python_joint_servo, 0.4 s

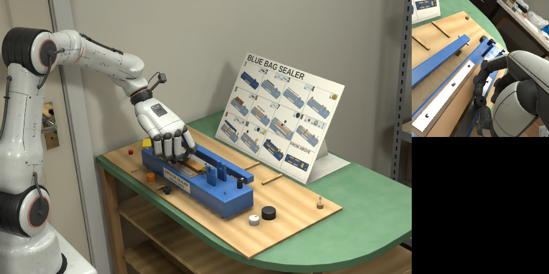R joints -28 16 106 -64 91 97, 549 99 80, 0 -2 -100, 14 -99 2, 0, tips 11 51 154, 38 81 156, 9 63 99, -14 59 89, -31 58 80. Torso joints 457. Base. Camera -321 -1293 960, 52 73 -44, 80 -60 -5
arm.servo_j([-0.480, 0.272, 1.844, -1.118, 1.597, 1.694])
arm.gripper.move(0.000)
arm.move_thumb(0.011, 0.051, 0.154)
arm.move_index(0.038, 0.081, 0.156)
arm.move_middle(0.009, 0.063, 0.099)
arm.move_ring(-0.014, 0.059, 0.089)
arm.move_little(-0.031, 0.058, 0.080)
torso.move(0.457)
base.move(0.000, 0.000, 0.000)

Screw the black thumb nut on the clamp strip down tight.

arm.move_thumb(0.021, 0.053, 0.152)
arm.move_index(0.031, 0.079, 0.154)
arm.move_middle(0.009, 0.063, 0.098)
arm.move_ring(-0.014, 0.059, 0.088)
